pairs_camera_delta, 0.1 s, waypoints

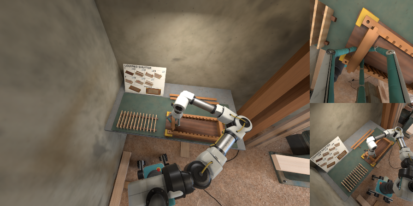R 162 164 948, -1 54 84, 99 12 -7, 35, tips 0 -24 201, 20 13 200, -19 13 200. Base. Camera 997, 0 -50 -86

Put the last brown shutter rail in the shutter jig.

position x=+1 y=+1 z=+3 grip=-15 thumb thumb_x=+0 thumb_y=+20 thumb_z=-6 index index_x=-7 index_y=-13 index_z=-3 middle middle_x=+7 middle_y=-14 middle_z=-4 | base forward=+0 left=+1 turn_left=+0.0
